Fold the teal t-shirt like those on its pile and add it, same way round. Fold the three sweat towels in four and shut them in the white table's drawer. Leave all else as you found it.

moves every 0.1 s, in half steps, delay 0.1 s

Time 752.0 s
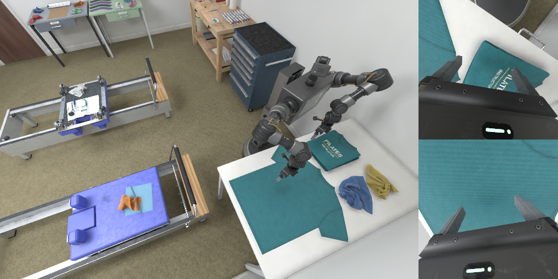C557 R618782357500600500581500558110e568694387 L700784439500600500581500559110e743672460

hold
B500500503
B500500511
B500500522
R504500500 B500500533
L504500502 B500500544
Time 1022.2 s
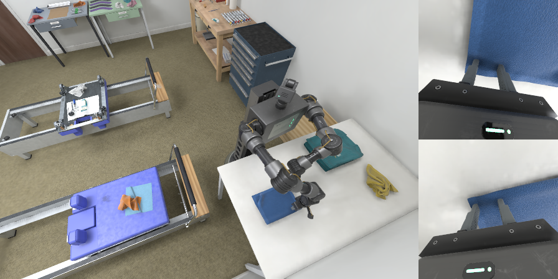C557 R640818314500600499407500464042e588716325 L625818349502600495407500464042e671720379

R500504500
R500504500500500500492 L500504500500500500492
R500506500
hold
L502506500500500500503
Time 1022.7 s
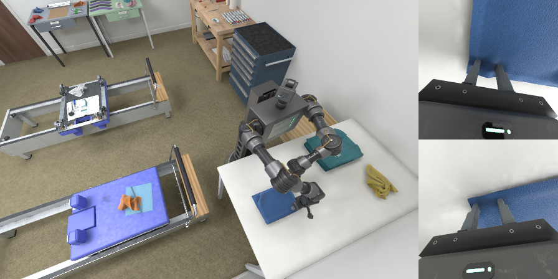C557 R640819314500600498407500464035e588716325 L625819349502600495407500464034e671720379

R500504500500500500495 L502506500500500500496
R500506500
L500504500
hold
R500506500500500500494 L500504500502500500493
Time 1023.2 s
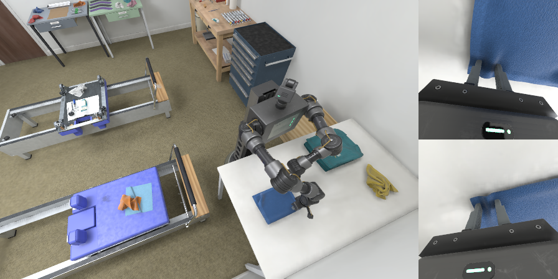C557 R640819314501600498407500464030e588716325 L625819349502600495407500464030e671720379

hold
L500506500500500500500
hold
R498506498500500500494 L502506500500500500495
hold
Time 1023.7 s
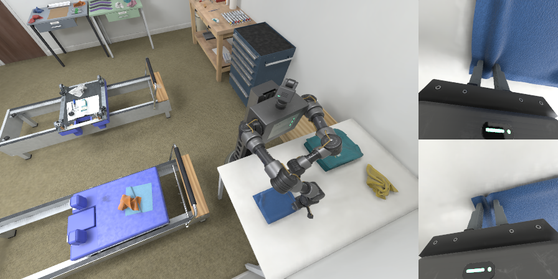C557 R640819314501600498407500464024e588716325 L625819349502600495407500464023e671720379

hold
L500504500
R500506500502500502494 L500506500500500500494
hold
R500506500500500500495 L502504500502500500494
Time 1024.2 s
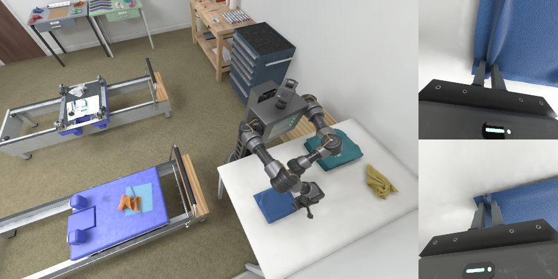C557 R640819314501600499407500464014e588716324 L625819349502600495407500464014e671720379

hold
R500506498500500500495 L500506500500500500494
R500506498500500500495 L500506500500500500494
L502506500500500500495
L502506500502500500495
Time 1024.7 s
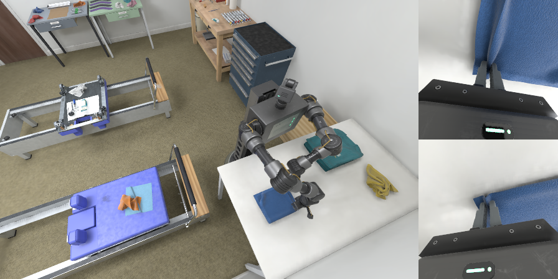C557 R640819314501600498407500464008e588716324 L625819349502600495407500464009e671720379

hold
hold
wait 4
R500494500500498502500 L500492500500498498500
R500478500500496502500 L500476500498498498500
R500458500500494500500 L500456500498496498500
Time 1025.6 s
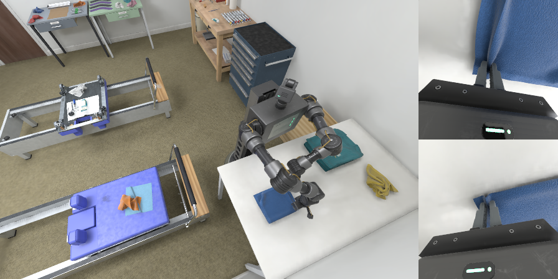C557 R640818314501600498407500464008e588716325 L625818349502600495407500463009e671720379

R498442500500494500500 L500440502496494500500
R498432500 L498432502
R498432500 L496434502498500498500
R498432498498502500500 L496434500498502498500
R496436498 L496436500
